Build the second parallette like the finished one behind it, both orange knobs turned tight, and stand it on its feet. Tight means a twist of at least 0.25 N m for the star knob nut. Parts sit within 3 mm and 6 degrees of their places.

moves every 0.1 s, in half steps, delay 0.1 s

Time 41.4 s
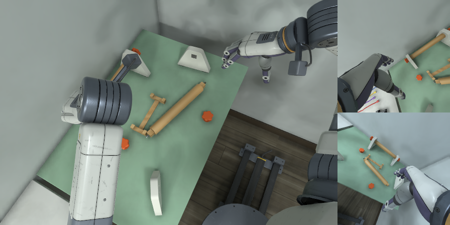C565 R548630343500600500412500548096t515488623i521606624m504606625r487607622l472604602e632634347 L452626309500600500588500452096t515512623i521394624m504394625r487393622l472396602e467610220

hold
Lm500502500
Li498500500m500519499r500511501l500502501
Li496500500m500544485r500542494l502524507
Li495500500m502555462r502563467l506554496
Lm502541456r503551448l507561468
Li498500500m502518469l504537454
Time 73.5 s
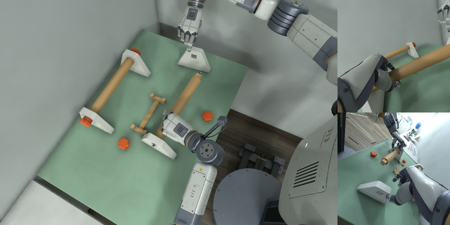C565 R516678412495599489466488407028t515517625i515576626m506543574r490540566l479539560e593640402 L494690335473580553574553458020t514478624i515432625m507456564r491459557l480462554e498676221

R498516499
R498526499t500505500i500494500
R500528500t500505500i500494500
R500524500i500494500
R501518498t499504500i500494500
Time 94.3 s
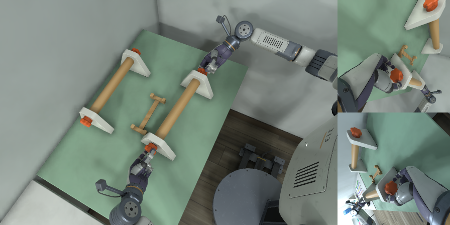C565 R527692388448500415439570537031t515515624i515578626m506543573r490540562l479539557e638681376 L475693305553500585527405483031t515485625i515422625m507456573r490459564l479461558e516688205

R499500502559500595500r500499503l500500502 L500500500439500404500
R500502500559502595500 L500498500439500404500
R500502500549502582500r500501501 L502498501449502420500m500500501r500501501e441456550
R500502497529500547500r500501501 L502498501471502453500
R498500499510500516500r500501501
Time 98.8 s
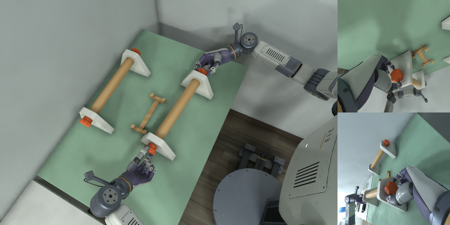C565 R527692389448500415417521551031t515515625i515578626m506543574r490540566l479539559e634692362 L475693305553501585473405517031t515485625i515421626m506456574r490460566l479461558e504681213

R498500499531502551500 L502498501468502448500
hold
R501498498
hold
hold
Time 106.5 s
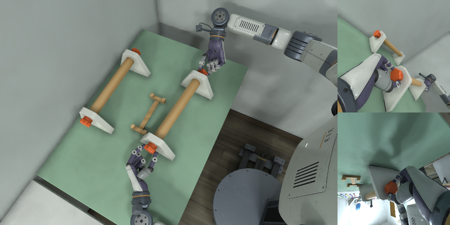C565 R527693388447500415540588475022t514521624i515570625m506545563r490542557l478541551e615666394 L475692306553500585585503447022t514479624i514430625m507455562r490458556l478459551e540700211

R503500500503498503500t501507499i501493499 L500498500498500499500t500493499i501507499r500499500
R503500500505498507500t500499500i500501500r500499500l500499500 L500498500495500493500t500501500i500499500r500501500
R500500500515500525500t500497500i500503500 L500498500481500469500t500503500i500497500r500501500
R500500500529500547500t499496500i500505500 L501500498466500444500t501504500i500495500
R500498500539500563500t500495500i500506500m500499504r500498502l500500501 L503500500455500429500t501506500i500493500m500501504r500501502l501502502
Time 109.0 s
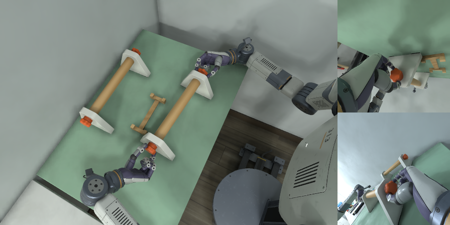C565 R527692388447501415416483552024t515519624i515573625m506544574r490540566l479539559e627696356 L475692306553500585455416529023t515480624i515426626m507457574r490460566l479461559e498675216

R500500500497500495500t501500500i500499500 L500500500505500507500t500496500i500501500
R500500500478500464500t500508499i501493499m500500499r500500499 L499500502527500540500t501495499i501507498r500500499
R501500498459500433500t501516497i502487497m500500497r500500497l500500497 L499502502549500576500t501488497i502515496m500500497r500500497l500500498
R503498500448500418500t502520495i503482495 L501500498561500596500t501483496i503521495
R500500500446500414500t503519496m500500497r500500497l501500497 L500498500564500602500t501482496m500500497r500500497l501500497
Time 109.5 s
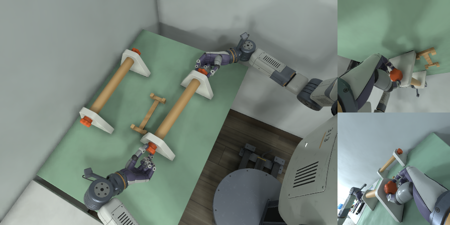C565 R527693388448501415417520552021t514521624i515571626m507544572r490540564l479539558e637689365 L475693306554500584488401507021t516479624i515428625m507457572r490460564l479461558e505680206

R499500502446502412500t504519496i502480495m500500497r500500497l501501498 L499498502566500603500m500500497r500500497
R500498500446502412500m500500497l501501498 L499498502564498602500m500500497r500500497l501499498
R500500500449502417500i501481495m500500497r500500497l500500498 L500498500561498596500m500500497r500500497l500500498
R500500500453500425500m500500497l500500498 L500498500555498587500m500500497r500500497l500500498
R500500500456500430500m500500497r500501497l500500498 L500500500551498580500
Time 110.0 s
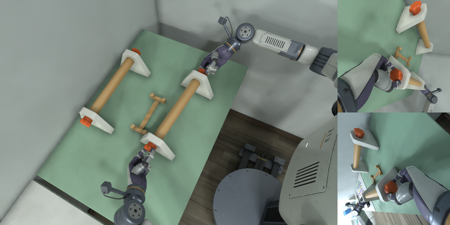C565 R527693388447500415461588525021t514521624i515571625m507544567r490540560l479540554e636671386 L475692306554501584567439458020t515478624i516429626m507457568r490460560l479460555e526691197

R500500500459500433500 L499500502549498576500m500500497r500499497l500499498
R500500500461500434500m500500497l500501498 L499500502546500574500e574550589
R499500502456500430500m500501498r499501498 L500500500534500554500e560538588
R500500503451500421500 Lt502482496m500499498r499499499l500499499
R500500500464500440500
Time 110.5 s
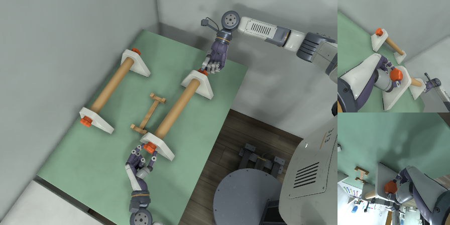C565 R527693388447499415521597486021t515521624i514571625m507544563r490541557l479541551e619666394 L475692306553500585585503447020t515478624i516429626m507457564r490459557l479460552e541701212

R500500500484498472500r500502499l500501500
Lm500499500r500499499l500499499
hold
R500500500500500500500
L498500499502500501500
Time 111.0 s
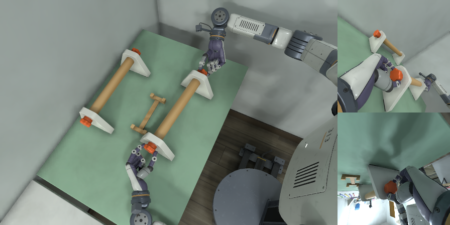C565 R527693388447500415540588475021t515521624i514571625m507545563r490543556l478542551e615666394 L475692306553500585585503447021t515478624i516429626m507455563r490458556l478458551e540700212

hold
hold
R500500500503500503500t501513497i502487497 L500498500498500496500t501488497i501512497
R500502500507500511500t500503500i500497500 L500498500493500489500t500497500i500503500
R502502501522500536500t500498500i500502500 L500500500477500465500t500502500i500498500
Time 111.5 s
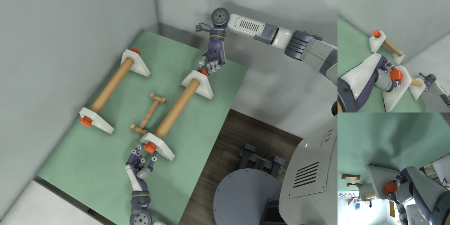C565 R527693387447500415538589476022t515521624i514571625m507545563r490543556l478542551e616666394 L474692306553500585585501447022t514479624i515429626m507455563r490458556l478458551e540700211

R500502500539500560500t500497500i500504500 L500500500461500440500t501503500i500496500
R500500500547500575500t499494500i500507500m500500501r500499501l500500501 L501500498451500424500t501506500i500494500m500500501r500500501l500500501e442470447
R500498500551500580500m500499505r500498504l501498503 L503502500448500418500t501505500i500494500m500501505r500500503l501502503
R500498500552500584500t499496500i501503500m500498507r500499503l500499503 L500502500446498414500t501503500m500500506r500501504l501503504
R499498502556500593500t500499500m500499507r500498506l501498505e565552437 L499502502443498409500m500500506r500502507l500501503
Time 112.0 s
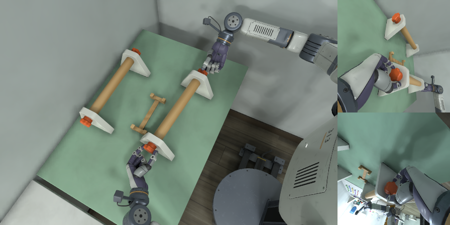C565 R527693388448500415482598511032t515514625i514578626m507544566r490542558l478541553e634670388 L475692306554500584566437458031t515485624i515421626m507456566r490458558l478459553e525693201

R499500502559500598500t500501500m500500506r500499504 L500500500439500404500i499501500m499500506l500501502
R500500500559502598500t500502500r500500504l500500503 L498500499438500402500i500501500m499501505r500500503l500500502
R500500500559502598500r500500502l500500502 L498500499439500401500r500500502
R500500500561502596500m500500501r500500502l500500502 L502500501441500402500r500500502l500500502
R500502500558500594500r500500502 L503498503441502405500t500499500e435452566
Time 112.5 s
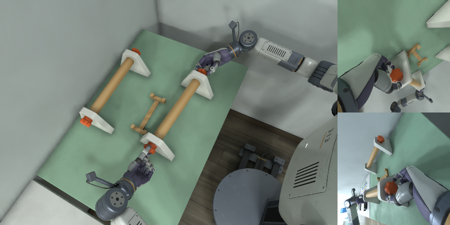C565 R527692388448500415420534549031t515515625i515578626m507543573r490541564l478540558e636690364 L475693306553500585490401506031t515485624i515421626m506456574r490459564l478460557e505682212

R500502500541500567500r500500502 L502498501458502435500l501500502
L499498502481500469500r500500501e476478517
Rr500499501
Ll500500501
hold
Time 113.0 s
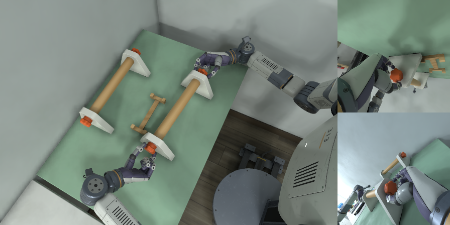C565 R527693388447500415415490552030t515515625i515578626m507543574r490540566l478539559e629696357 L475692306553500585454416529030t515484624i515421626m506456574r490460566l479460559e499676217

Rt500505500i500495500 Lt500495500i500506500
L499500502502500501500
Rt500505500i500495500 Li500506500
Rt500504500i500494500 Lt500496500i500506500
Rt500499500i500494500 Li499501499
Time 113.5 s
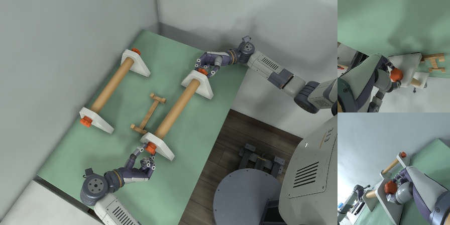C565 R527693388447500415415490552024t515519625i515573626m507543574r490540566l478539559e629696357 L475692306553500585455416528024t516480624i516427626m506456574r490460566l478461559e499676217

Rt500502499i500497499 Lt499500500i500503499
R500500500491500485500t501510498i501491498m500500498r500501498l501500499 L499500502509500515500t500493499i501510498m500500499r500500498l500500499
R500500500469500449500t501518496i502485496m500500497r500500497l501500497 L499500502531500551500t501486497i502517496m500500497r500500497l500500497
R501500498451500418500t502520496i502482496m500500497r500500497 L500500500551500580500t501482496i502521495l501500497
R501500498442500406500i502482495m500500497r500500497 L500500500559500595500i502519495m500500497r500500497
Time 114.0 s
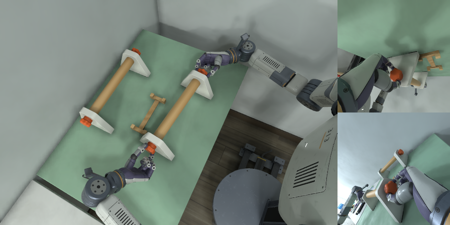C565 R527693388448500415416518552021t514521624i515570625m507543572r490540564l479539557e637689365 L474693306553500585476404515021t515479624i515429625m506456572r490460564l478461557e503680210

R500500500439500404500t503519496m500500497r500500497l500500498 L500498500561500596500t501482496i503519495m500500497r500500497l501499498
R498500499439502401500m500500497r500500497l501501498 L499498502564500599500m500500497l501499498
R500500500439502401500m500500497r500500497l501501498 L499498502564500599500m500500497r500500497l500500498
R502500501442502406500m500500497r500500497l500501498 L500498500559500595500m501500497l500500498
R500500500447500413500 L500498500554498586500i502520495m501500497r500499497l500500498
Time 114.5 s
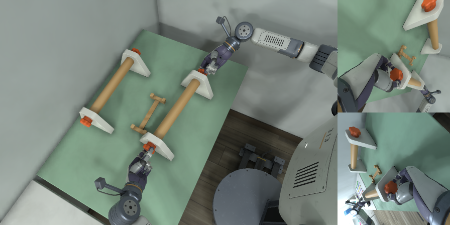C565 R527693387447500415469593519021t514521624i515570625m507543567r490540560l479540554e634669389 L474692306554500584557427464020t516478624i516429625m506456567r490460560l479460554e523691198

R500500500449500417500m500500497r500501497l500500498 L499498502551498580500
R500500500451500421500 L500498500550498577500m500499497r500499498l500499498
R500500500454500426500 L500498500547500575500e571542584
R500500500471498450500t503519496m500501499r499501499l500501499 L500500500532498549500r499499498
L500500500513498521500
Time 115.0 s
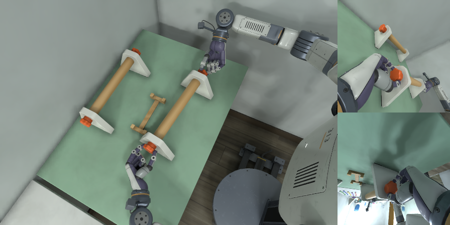C565 R527693387447500415536590477021t514521624i515570625m507544564r490541557l479541552e616665394 L474692307553500585585498447021t515478624i515429625m507455563r490459557l478459551e540700212

hold
Rt504519496r500502499
L500498500
Rt502513497i501488497r500501500 L500498500498500499500t501488497i501513497r500499500
R500500500502500504500t500503500i500497500r500499500 L500498500498500496500t500497500i500503500r500499500
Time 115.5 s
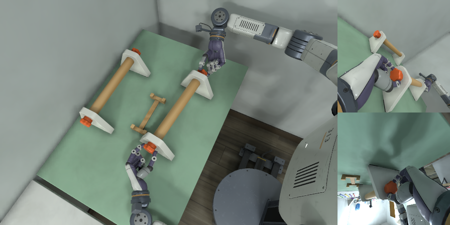C565 R527693387447500415540588475021t514521624i515570625m507544563r490543556l478542551e615665394 L474692306553500585585503447021t515478624i515429625m507455563r490458556l478459551e540700212

R500500500509500515500t500498500i500502500 L500498500491500485500t500501500i500498500r500501500
R502500501527500540500t500496500i500503500r500499500 L500500500475500458500t501503500i501496500r500501500e477488465
R500500500540500564500t500494500i501506500m500500501r500499501l500500501 L502500501458500435500t501506500i500494500m500500501r500501501l500500501
R500498500549500576500t500495500i500506500m500499505r500498503l500499504 L503500500451500424500t501506500i500494500m500501505r500501502l500500503
R500500500551500583500t500498500i500504500m500500506r500499506l500499503 L501502498448500418500t501503500i500497500m500502507r500501506l500501503
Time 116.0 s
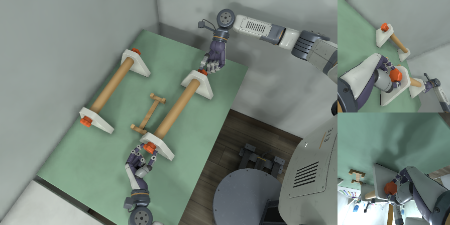C565 R527693388447500415509600495029t514516624i515576626m507544564r490541557l478541552e628667392 L474692307553500585579465450029t514483624i515424626m507455563r490459557l478459552e532696203

R499500502552500584500m500500506l501498505 L498502499446500414500m500501507r500501504l501502505
R497500500556500593500m500500506r500500503l500500503 L497502500441500405500t500499500m500500506r500500503
R499498502559500598500r500500502l500500503 L500502500437500400500t500499500r500500502l500500503
R500500500559500598500m499500503r500500502l500500502 L500500500436500401500m499500503r500500502l500500502
R500500500558502597500r500500502 L500500500438500402500r500500502
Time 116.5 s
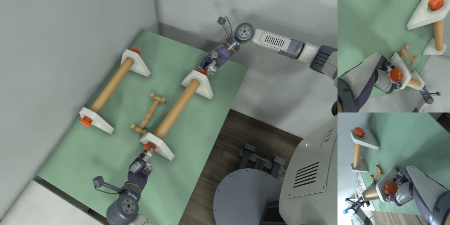C565 R527693388448500414436566539031t515515624i515578626m507544573r490540563l478540557e640681375 L475693306553500585521403487031t515485624i515422626m507457573r490460563l478460557e510685206

R500500500558502594500m500500501r500500502 L500500500439500404500m500500501r500500502l500500501
R500502500554502588500r500500502l501500501 L502498501444502410500r500500502l501500501e442458564
R500500500537500559500 L502496501466502441500r500500502
R498500499515500525500l500499501 L502498501486500476500
hold
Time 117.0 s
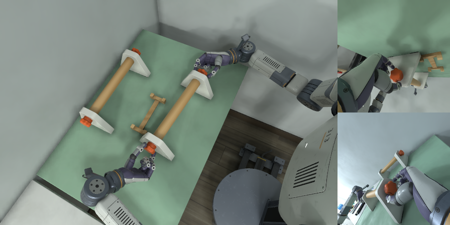C565 R527693388447500415415492553031t514515624i515578626m506544574r490540566l479540559e630695358 L474692306553500585455415529030t515485624i515422626m506457574r490460566l479461559e499677218

hold
hold
hold
R501500498t500505500i500495500 L499500502t500495500i500505500
R503500497500500497500 L497500500
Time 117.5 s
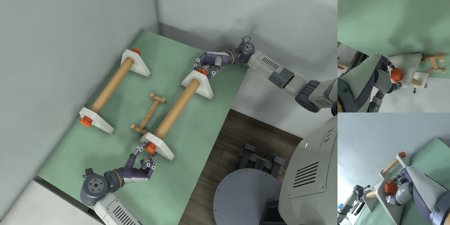C565 R527693388447500415415491553031t515515624i515578626m506544574r490540566l478539560e630695358 L475692306553500585455416529030t515484624i515422626m506457574r490460566l479461559e499677218

Rt500505500i500495500 L497500500i500506500
R500500500500500500500t500504500i500494500 Lt500496500i500506500
Rt500504500 Lt500496500i500503500
R500500500495500493500t500499500i500498500 L500500500505500507500t500501500
R500500500475500461500t501507499i501493498m500500499r500500499l501500499 L499500502525500539500t500494499i501509498m500500499r500500499
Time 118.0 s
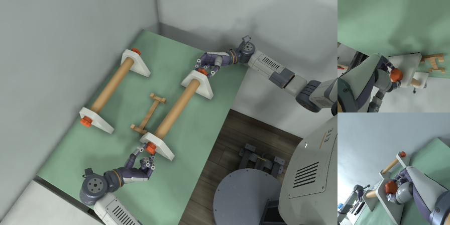C565 R527692387447500415415492553023t515520625i515572626m506544574r490540566l478539560e631695358 L474692306553500585455415528022t515479625i515427626m507457574r490460566l479461559e499677217

R500502500456500428500t502514497i502486496m500500497r500500497l501500497 L499502502546500574500t501487497i502516496m500500497r500500497l500500498
R501500498444500407500t502520495i502481495 L500500500558500594500t501481496i503520495e552530424
R503500500441500405500m500500497r500500497l501500497 L500498500561500596500m500500497r500500497l501500497
R500500500439500401500m500500497r500500497l501501497 L500498500564500599500i503519495m500500497r500500497
R500502500439500401500m500500497 L500498500564500602500i502520495m500500497l501500498
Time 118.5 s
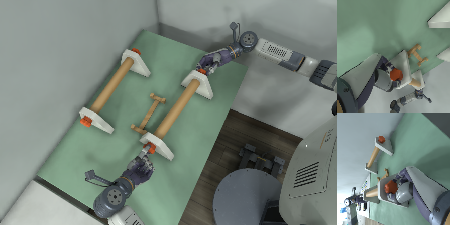C565 R527693387448500415436567539021t514522624i515571625m507544570r490540562l479539556e641675381 L474693307554500584522403486020t516478624i515429625m507457571r490460563l479461557e513685202

R502502501442502403500m500500497r500500497l500500498 L500498500561500596500m500500497r500500497l500500498
R502500501446502412500m500500497r500500497l500500498 L499498502555498587500
R502500501451500418500 L499500502552498582500m500500497r500499497l500500498
R502500501453500422500m500500497r500501498l500501498 L500500500550498577500
R500500500454500424500 L500500500549498576500m500500497r500499498l500499498e571542574
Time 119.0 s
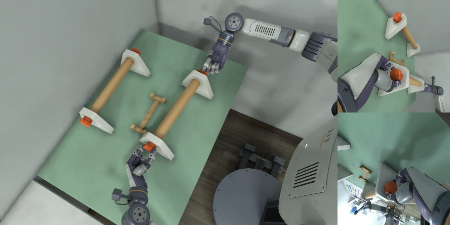C565 R527693387447500415509599494021t515521624i515571625m507544566r491540558l479540553e624665394 L474692307554500584579465450020t515478624i514429625m507457566r490460559l479460554e533696203

R500500500464500442500 L498500499537498559500e556534580
R502500501483498473500m500501498r499501499l500501499 L500500500
L500498500504500508500m500499499r499499499l500499499
hold
Rt503518496r500502499l500501500
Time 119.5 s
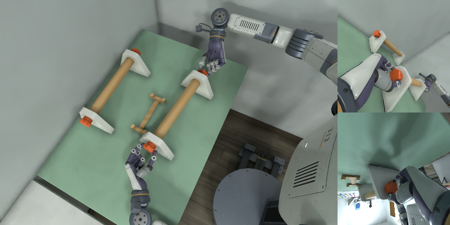C565 R527693387447500415540588475021t514521624i515571625m507545563r490541557l478541551e615664395 L474692307554500584584503447021t515478624i514429625m507456564r490459557l478459552e540700213

R500500500502500501500t502513498i502487497r500501499 Lt500487497i502514497
R500500500505500504500t501504499i501496499r500499500l500499500 L500500500498498496500t500496499i501504499
R500500500508500512500t500499500i500501500l500499500 L500500500493498486500t500501500i500499500
R500502500524500537500t500497500i500503500 L501500498476500463500t501503500i500497500
R500502500539500563500t499495500i500506500m500500501r500500501 L501500498460502439500t501505500i500494500m500501501r500500501l500501501
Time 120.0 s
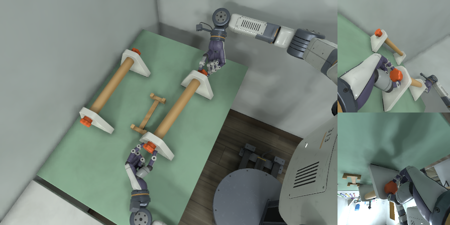C565 R527693387447500415529594482025t515519624i515573625m507545563r490541556l478541551e619665394 L474692307553500585584489447024t515480624i514427626m507456563r490458557l478459551e538699209

R503500500547500578500t500495500i500506500m500499505r500500504l501498502 L501500498453500425500t501506500i501493500m500501505r501502503l500500503e441468449
R500498500551500583500t500496500i500504500m500498507r500499504l501499505 L500502500449498420500t500503500i501496500m500501507r500501506l500501504
R499498502554500586500t500498500m500498508r500499506e574534457 L499502502446498414500m500500506r500501504l500501502
R497498500558500594500t500501500m500500506l500500503 L499502502441500405500i500501500m500500506r500500503l501502503
R500500500561500599500m500501504r500500504l500500502 L498502499437500400500r500500502l501501504
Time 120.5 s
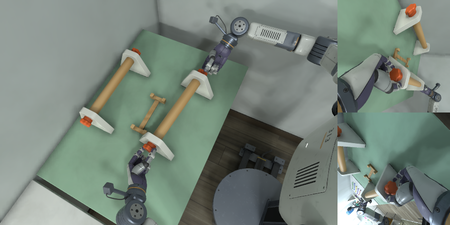C565 R527693387448500415457586526031t515514624i515578625m507543572r490540563l478540556e638672385 L474693307553500585547417470031t515485624i515421626m507457571r490460562l478460555e520690202

R502500501561500599500l500500502 L498500499436500401500r500500502
R502500501559502598500r500500502 L500498500439500404500r500500502
R499500502558502594500m500500501l500500502 L502498501442500406500r500500502l500500501
R498502499557500591500 L503498503442502406500r500500502e438450563
R498500499544500570500 L502498501457502429500e449452541
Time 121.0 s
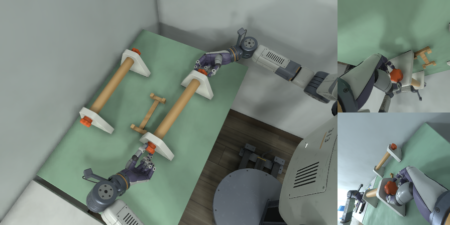C565 R527692388447501415415503553030t515515624i515578625m507544574r490540566l478540559e633693360 L475693306553500585465409522030t515485624i515422626m507457574r490460565l478461559e501679216

R498500499522500536500l501500501 L500498500478502464500
L501500498
L502498501500500500500
hold
Rt500505500i500495500 Lt500495500i500505500
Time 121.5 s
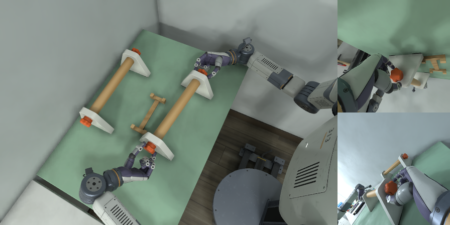C565 R527692387447500415416485552030t515515624i515578625m507544574r490540566l479540560e628695357 L474692307553501585451418531030t515485624i515422626m507457574r490460566l478461559e497675218

L500500500502500501500
R501500498498500499500i500495500 L500500500t500495500i500505500
Rt500500501i500495500 Lt500496500i500506500
R500500500500500500500t500498500i500495500 Lt500496500i500506500
Rt501503499 Lt500499500i500503500
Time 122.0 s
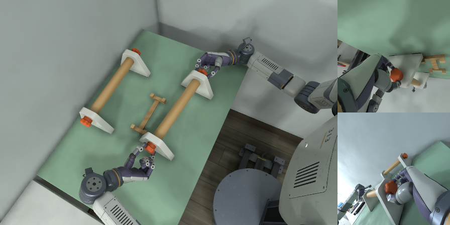C565 R527692387447500415416485552024t515519625i515572626m507544574r490540566l479540560e629695357 L474692307553500585452418531022t515480625i515428626m507457574r490460566l478461559e498675218

R500500500496500492500t501511498i501490498m500500497r500501498l500500498 L499500502506500508500t500492499i501509498m500500499r500500499l501500499
R500500500476500463500t501518497i502483496r500500497 L499500502524500537500t501485497i502516496m500500497r500500497l501500497
R500500500458500432500t501517497i502483495m500500497l501500497 L500500500542500568500t502482496i503519495
R501500498448500416500t502519496i502481495m500500497r500500497 L500498500552500584500m500500497r500500497
R501502498447500413500t503519496m500500497r500500497l501500498 L500498500554500586500t501480495i503520494m500500497r500500497l501500498
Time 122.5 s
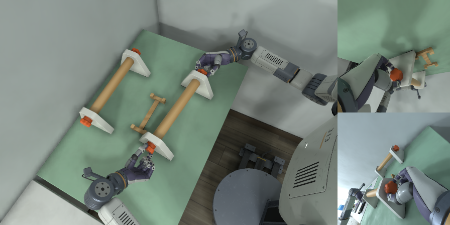C565 R527692387448500415419532550021t514521624i515570625m507544570r490540563l479540557e639687367 L474693307553500585489401507020t516478624i515429626m507457571r490460563l479461557e503679209

R500502500446502412500i503481495m500500497r500500497l500500498 L499498502555500587500t500481495m500500497l501499498
R500502500447502413500m500500497r500500497l500500498 L499498502554500586500m500500497r500500497l500499498
R500500500446500412500 L500500500555500587500m500500497r500500497l500500498
R500500500445500413500m500500497r500501497l500501498 L500500500554500586500
R502500501448502416500 L500498500554498583500t500483496m500500497r500499498l500499498
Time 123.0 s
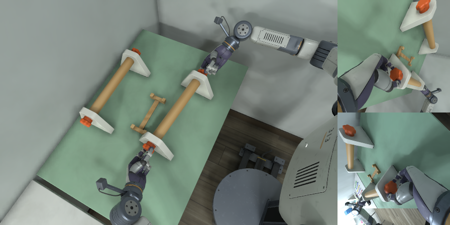C565 R527693387448499415473595516021t514521624i516570625m507544566r490540559l479540554e635668389 L474692307554501584560430462020t516477624i515428625m507457566r490460559l479460553e521689198

R502500501452502419500 L499498502552498579500
R500500500453500422500m500501498r499501499l500501498 L499498502550498577500
R500500500453498422500 L499498502547498578500m500499499r500499499l500499499e570544573
R500498500466498444500 L500500500536498558500e554534576
R500498500484500472500t504519496r500502499 L501500498517498530500
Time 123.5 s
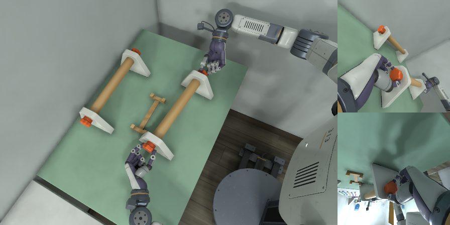C565 R527693387447500415537590477021t514521624i516570625m507545563r490541557l478541551e617664395 L474692307553500585585499447020t514478624i515429625m507456563r490459557l478459552e539700210

L501498498t502482496i503521495m500499499r499499499
L501498498502500501500
R500500500
L500498500500500500500
Rt502513498i501486497 Lt501487497i502515496
